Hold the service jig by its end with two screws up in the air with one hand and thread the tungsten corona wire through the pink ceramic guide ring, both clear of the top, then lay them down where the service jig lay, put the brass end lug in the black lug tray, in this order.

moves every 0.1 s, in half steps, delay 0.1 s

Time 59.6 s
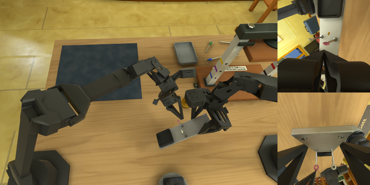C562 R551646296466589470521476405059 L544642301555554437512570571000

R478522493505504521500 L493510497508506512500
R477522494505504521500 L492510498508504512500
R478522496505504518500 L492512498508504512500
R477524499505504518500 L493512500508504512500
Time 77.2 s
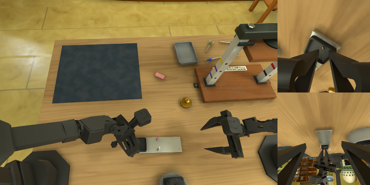C562 R562657289430572499506504400066 L504672288543590501452522585018

L484408516
L473396521
L459392521
L448398523
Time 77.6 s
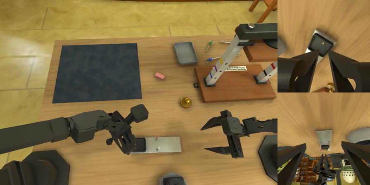C562 R562657289430572499506504400066 L500662290542591500452522585018

L447410522
L452422518
L464436515
L476448511
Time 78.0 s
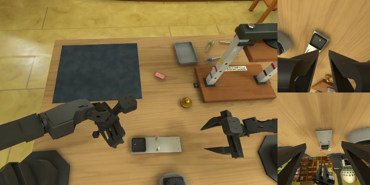C562 R562657289430572499506504400066 L491650292543590501452522585018

L488462511
hold
hold
L506478505
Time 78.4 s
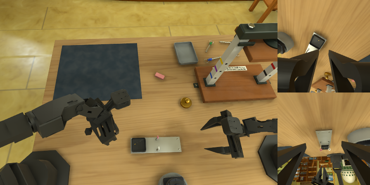C562 R562657289430572499506504400066 L488647293542591500452522585018

hold
hold
hold
hold
